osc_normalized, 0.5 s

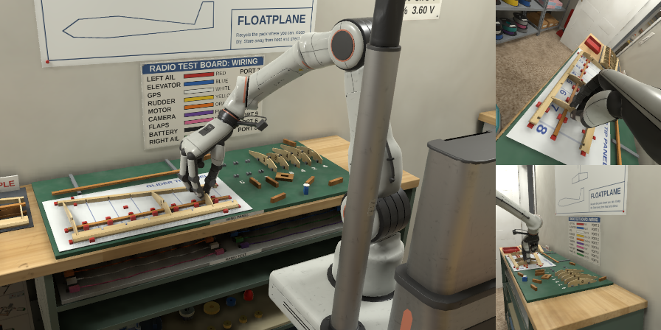R 498 217 50, 0 4 -100, -2 100 4, 0, tips 21 55 177, 34 76 178, 9 76 178, -14 59 84, -31 58 76. Camera -654 720 669, 80 -45 -40, -47 -88 4

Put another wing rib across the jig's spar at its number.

[0.002, -0.001, 0.024, 0.000, 0.000, 0.000, 0.94, -0.006, -0.060, 0.014, 0.004, 0.039, 0.007, 0.004, 0.044, 0.013, 0.000, 0.000, 0.000, 0.000, 0.000, 0.000]
